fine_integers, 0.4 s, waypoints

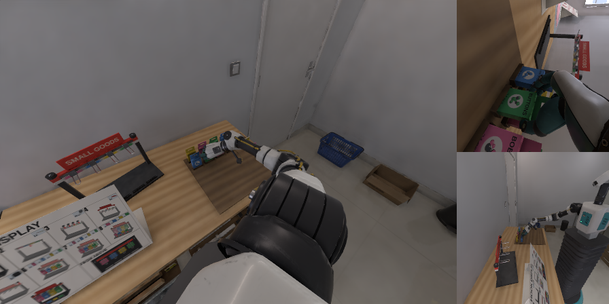R 484 -512 79, 72 -25 -65, 34 94 1, 55, tips 15 12 125, 24 81 125, 5 82 125, -10 40 66, -21 39 60. Base. Head -56 46. Camera 35 -72 733, 39 -57 -72, -82 -57 0
48383,-51233,7915,3914,22518,-1730,5467,1517,1215,12459,2354,8114,12530,510,8250,12528,-957,4022,6638,-2124,3865,5975,0,0,0,-9696,8022

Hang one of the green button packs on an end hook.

48239,-51387,9474,3892,22613,-1856,3496,1691,4032,11899,2259,6698,12333,611,6831,12216,-952,4018,6131,-2024,3894,5597,-1,-4,0,-9681,8008
